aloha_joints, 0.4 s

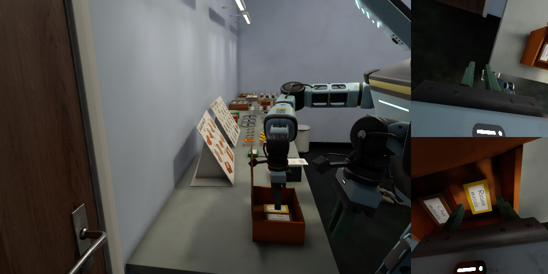R joints 109 18 -113 97 89 -68 80, 447 -61 56, -1 -1 -100, -3 -100 1, 73. L joints 141 79 -122 137 81 -77 56, 373 332 200, 26 -1 -96, -5 -100 0, 22. Torso joints 469. Base. Camera 558 873 552, 14 -95 -27, -99 -13 -4
[2.457, 1.377, -2.133, 2.396, 1.419, -1.335, 0.974, 0.20, 1.907, 0.323, -1.969, 1.696, 1.548, -1.191, 1.402, 0.66, 0.469, 0.000, 0.000, 0.000]

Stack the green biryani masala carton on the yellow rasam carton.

[2.458, 1.377, -2.132, 2.398, 1.419, -1.337, 0.976, 0.20, 2.057, 0.463, -1.951, 1.873, 1.596, -1.277, 1.543, 0.66, 0.469, 0.000, 0.000, 0.000]
